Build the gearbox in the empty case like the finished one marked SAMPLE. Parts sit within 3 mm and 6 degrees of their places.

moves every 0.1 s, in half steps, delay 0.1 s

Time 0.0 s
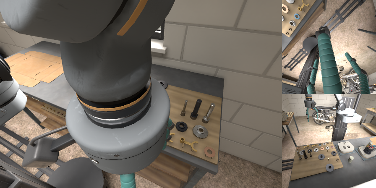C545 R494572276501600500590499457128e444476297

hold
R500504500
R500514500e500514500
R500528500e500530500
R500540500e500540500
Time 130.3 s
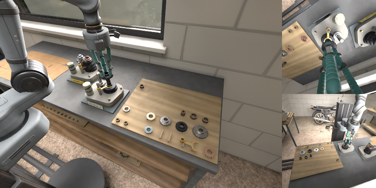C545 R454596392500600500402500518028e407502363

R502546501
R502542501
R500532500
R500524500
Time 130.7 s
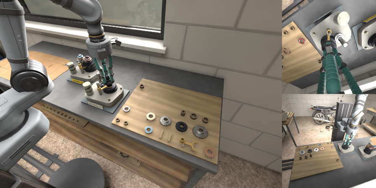C545 R454606392499600500402500518028e410503365

R500516500
R502512501500500500510
R502506501500500500509
R500500500
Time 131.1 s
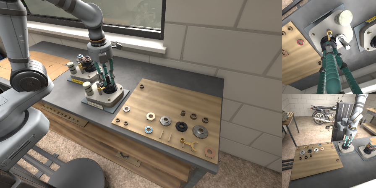C545 R454609392500600500402500519032e412504366

hold
hold
hold
R500476500
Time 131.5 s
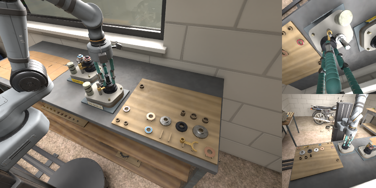C545 R454609392500600500402500518037e412504366

R500450500e484492479
R501430498
R509424493500500500516
R525444485
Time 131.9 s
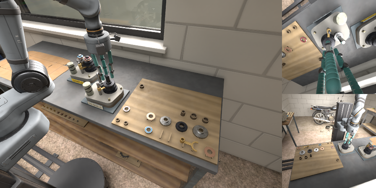C545 R454598391500600500402500518037e408503363

R543474470
R564502454
R578518446
R582528444
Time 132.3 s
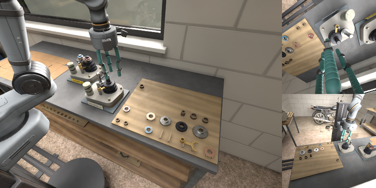C545 R465593384500600500402500518053e413503360

R580534443
R580536443
R580536443
R580536443
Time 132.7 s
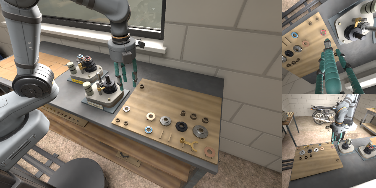C545 R483601372499600500402499518053e428506357

R580534443
R580534443501500498500
R581536445
R581536445
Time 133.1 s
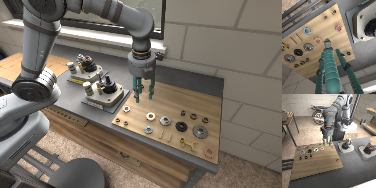C545 R500608359499600500402499518053e445513351

R579536444
R576534445
R571532451
R551528468
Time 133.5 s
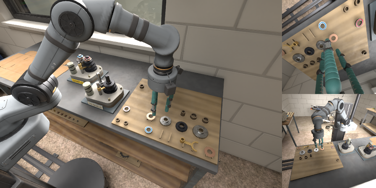C545 R517616347499600500402499518053e461523344

R529524482
R513518494
R505512499
R502508501
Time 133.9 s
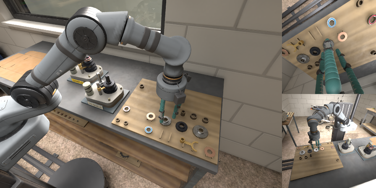C545 R523621344499600500402499518053e467530340

hold
hold
R500500500
hold
hold
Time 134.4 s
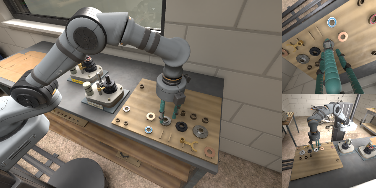C545 R523622344500600500402500518053e467530340

R500514500500500500488
R498526499
R498528499
R499522502
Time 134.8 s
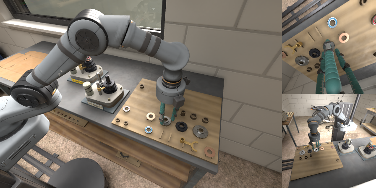C545 R523625344500600500402500518042e468531340

R499516502
R500510500
hold
hold
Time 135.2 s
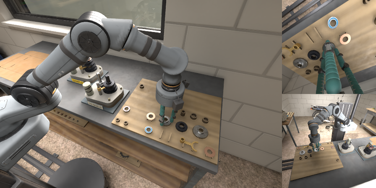C545 R523628344500600500402500518041e469532341

hold
R502500501500500500477
hold
R500500500
hold
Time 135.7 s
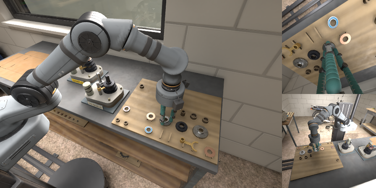C545 R523628344500600500402500518030e469532341

hold
hold
hold
hold
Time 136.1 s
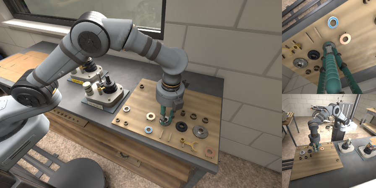C545 R523628344500600500402500518028e469532341

hold
hold
R496476502
R489454507500498500500
R465444524500494500500
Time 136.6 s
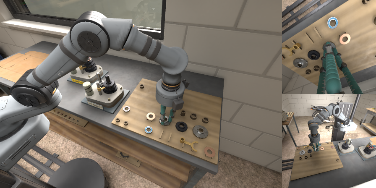C545 R523627344500600500402500518027e468531341

R443448538500488500500
R428452548499484502500
R420456553499484502500
R419458555499484502500
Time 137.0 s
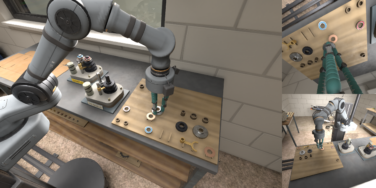C545 R512615351501600500401501510027e457520345

R419458555499484502500
R418458554501484503500e432460521
R418460554501484503500e433464516
R419460555501484503500
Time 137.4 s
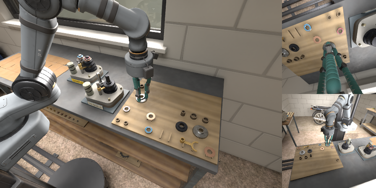C545 R494607363501600500400501499027e440510352

R419458555499484502500
R419458555499484502500
R419460555499484502500
R418462556501484503500
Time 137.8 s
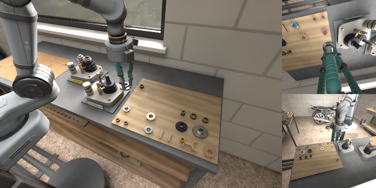C545 R479599373501600500401501488027e424504355

R415466557501484503500
R415474557499484502500
R415482557499484502500
R418488556499484502500
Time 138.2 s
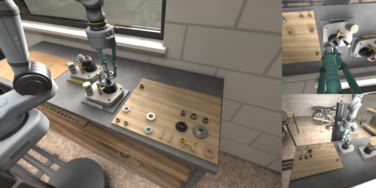C545 R458591386501600500403501475027e409502357

R427492550499486502500
R448502534501490503500
R470510519502494501500
R488512509
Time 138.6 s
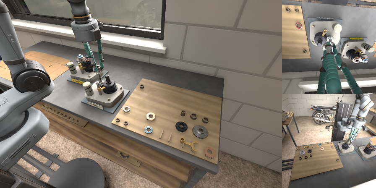C545 R443589396500600499406500465027e400501359

R496510502
R499506502
R500504500
hold
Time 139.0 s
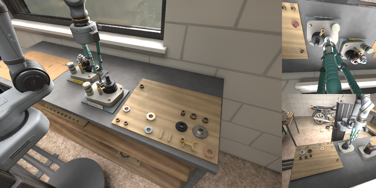C545 R441592398500600500407500464027e399501360

hold
hold
R498508499
R497516501
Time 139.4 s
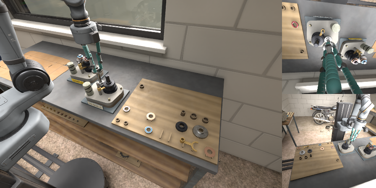C545 R441592398500600500407500464027e399501360

R497518501
R500514500
R500508500
R500502500
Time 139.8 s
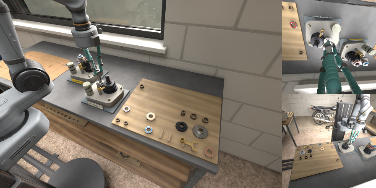C545 R441596398500600500407500464027e400501361

hold
hold
R500518500
R500536500
R500546500
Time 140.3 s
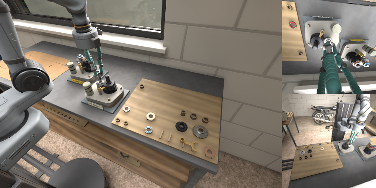C545 R441599397500600500407500464027e400501362

R500542500
R500532500
R500522500
R500516500
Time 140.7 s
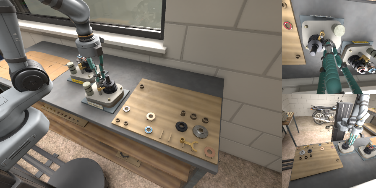C545 R441607398500600500407500464027e403502365

R500512500500500500510
R500506500500500500509
hold
hold
